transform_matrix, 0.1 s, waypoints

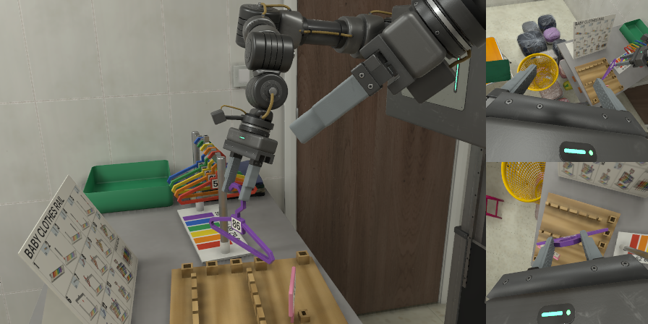R 580 13 1136, 37 14 -92, 36 -93 0, 49. L 592 451 1379, 58 -50 -64, -64 -77 0, 110. Base. Camera 784 865 1472, -24 -92 -30, -97 26 -3
right matrix: 0.857 0.362 0.366 0.580 0.334 -0.932 0.139 0.013 0.391 0.003 -0.920 1.136; gripper: 0.049
left matrix: 0.493 -0.644 0.585 0.592 -0.410 -0.765 -0.496 0.451 0.767 0.005 -0.642 1.379; gripper: 0.110
base: 0.000 0.000 0.000

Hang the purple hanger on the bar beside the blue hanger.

right matrix: 0.707 0.636 0.309 0.539 0.583 -0.772 0.253 -0.074 0.399 0.002 -0.917 1.220; gripper: 0.047
left matrix: 0.494 -0.643 0.585 0.592 -0.411 -0.766 -0.495 0.450 0.767 0.004 -0.642 1.379
base: 0.000 0.000 0.001
